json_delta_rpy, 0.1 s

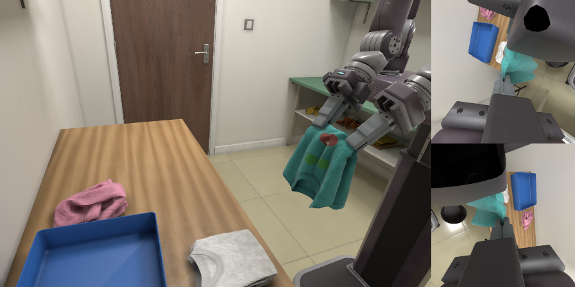R 433 -16 1109, 65 12 -75, 76 -3 65, 6. L 433 81 1109, 64 -19 -74, -76 -7 -64, 4. Base. Camera 876 396 1326, -36 -82 -45, -93 38 5

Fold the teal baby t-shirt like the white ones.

{"right": {"grip": 0.08}, "left": {"grip": 0.02}}
